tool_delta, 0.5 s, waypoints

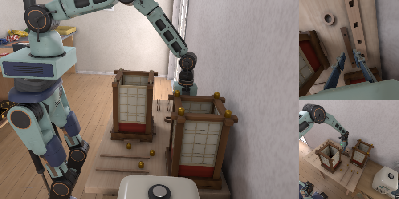R 163 524 928, -1 100 0, 100 1 -3, 32. Base. Camera 601, 2 41 91, 100 -4 0

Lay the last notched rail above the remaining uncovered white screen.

R500501552499500499500 B500500500
